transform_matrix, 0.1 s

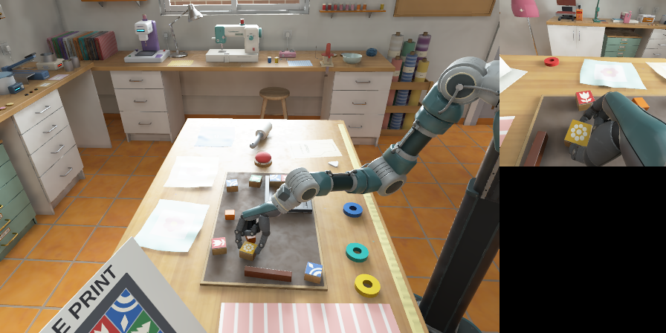R 509 -499 38, 53 13 -84, 25 -97 0, 22, tips 15 21 124, 16 71 125, 7 44 66, -10 40 59, -21 40 53. Base. Camera 1010 -97 702, -66 -52 -54, -61 79 -2
matrix: 0.809 0.249 0.533 0.509 0.209 -0.968 0.135 -0.499 0.550 0.002 -0.835 0.038; gripper: 0.022; thumb: 0.015 0.021 0.124; index: 0.016 0.071 0.125; middle: 0.007 0.044 0.066; ring: -0.010 0.040 0.059; little: -0.021 0.040 0.053
base: 0.000 0.000 0.000

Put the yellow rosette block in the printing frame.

matrix: 0.809 0.241 0.537 0.507 0.206 -0.971 0.125 -0.500 0.551 0.010 -0.834 0.054; gripper: 0.007; thumb: 0.016 0.036 0.121; index: 0.017 0.057 0.122; middle: 0.007 0.044 0.064; ring: -0.010 0.041 0.057; little: -0.021 0.041 0.052
